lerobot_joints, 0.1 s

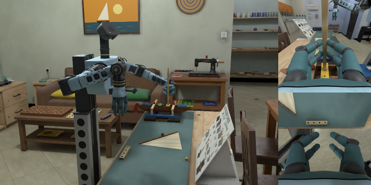R joints 107 109 -88 107 90 -109 89, 301 -542 263, 0 0 -100, 0 -100 0, 26, tips 19 -21 131, 19 21 131, -19 21 131, -19 -21 131. L joints 48 64 -70 78 -9 79 158, 462 216 196, -1 -100 0, -100 1 -1, 6, tips 18 11 131, 19 -11 131, -19 -11 131, -19 12 131. Torso joints 713. Base. Camera 683 -1881 687, -20 95 -23, 98 20 -2
{"right_j1.pos": 107.4, "right_j2.pos": 108.6, "right_j3.pos": -88.0, "right_j4.pos": 106.9, "right_j5.pos": 90.3, "right_j6.pos": -109.0, "right_j7.pos": 88.5, "right_grip.pos": 23, "right_thumb_x.pos": 18.5, "right_thumb_y.pos": -21.1, "right_thumb_z.pos": 131.2, "right_index_x.pos": 18.6, "right_index_y.pos": 21.3, "right_index_z.pos": 131.1, "right_middle_x.pos": -18.6, "right_middle_y.pos": 20.9, "right_middle_z.pos": 131.1, "right_ring_x.pos": -18.6, "right_ring_y.pos": -21.1, "right_ring_z.pos": 131.4, "left_j1.pos": 48.0, "left_j2.pos": 64.4, "left_j3.pos": -69.6, "left_j4.pos": 77.7, "left_j5.pos": -9.1, "left_j6.pos": 78.7, "left_j7.pos": 157.8, "left_grip.pos": 5, "left_thumb_x.pos": 18.3, "left_thumb_y.pos": 11.3, "left_thumb_z.pos": 130.8, "left_index_x.pos": 18.6, "left_index_y.pos": -10.9, "left_index_z.pos": 131.1, "left_middle_x.pos": -18.6, "left_middle_y.pos": -10.5, "left_middle_z.pos": 130.9, "left_ring_x.pos": -18.6, "left_ring_y.pos": 11.5, "left_ring_z.pos": 130.6, "t1.pos": 712.6, "forward.pos": 0.0, "left.pos": 0.0, "turn_left.pos": 0.0}

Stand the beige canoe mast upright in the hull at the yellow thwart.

{"right_j1.pos": 107.4, "right_j2.pos": 108.6, "right_j3.pos": -88.0, "right_j4.pos": 106.9, "right_j5.pos": 90.3, "right_j6.pos": -109.0, "right_j7.pos": 88.5, "right_grip.pos": 23, "right_thumb_x.pos": 18.5, "right_thumb_y.pos": -21.1, "right_thumb_z.pos": 131.2, "right_index_x.pos": 18.6, "right_index_y.pos": 21.1, "right_index_z.pos": 131.1, "right_middle_x.pos": -18.6, "right_middle_y.pos": 21.0, "right_middle_z.pos": 131.1, "right_ring_x.pos": -18.6, "right_ring_y.pos": -21.9, "right_ring_z.pos": 131.3, "left_j1.pos": 47.6, "left_j2.pos": 63.9, "left_j3.pos": -69.8, "left_j4.pos": 77.1, "left_j5.pos": -9.2, "left_j6.pos": 78.8, "left_j7.pos": 157.2, "left_grip.pos": 0, "left_thumb_x.pos": 18.0, "left_thumb_y.pos": -2.9, "left_thumb_z.pos": 124.7, "left_index_x.pos": 18.6, "left_index_y.pos": 13.3, "left_index_z.pos": 117.7, "left_middle_x.pos": -18.6, "left_middle_y.pos": 12.6, "left_middle_z.pos": 117.5, "left_ring_x.pos": -18.6, "left_ring_y.pos": -11.8, "left_ring_z.pos": 118.2, "t1.pos": 712.6, "forward.pos": 0.0, "left.pos": -0.2, "turn_left.pos": 0.0}
